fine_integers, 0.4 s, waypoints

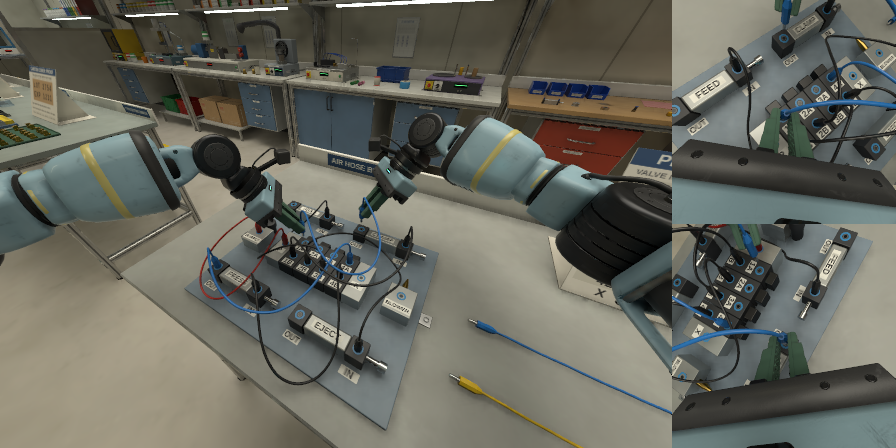R 646 -80 98, -10 57 -81, 99 17 0, 12. L 595 79 97, 9 -58 -81, -99 -16 0, 12. Base. Head -1 41. Camera 212 -1 429, 76 -1 -65, -1 -100 0
64611,-7978,9806,-16854,-20012,-5376,1178,59522,7914,9714,20226,-17278,6500,1178,0,0,0,-139,7113

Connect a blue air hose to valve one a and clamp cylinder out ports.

64513,-8097,9158,-16863,-20008,-5377,0,59402,7823,9248,20230,-17275,6487,0,-15,-9,-1,-140,7111
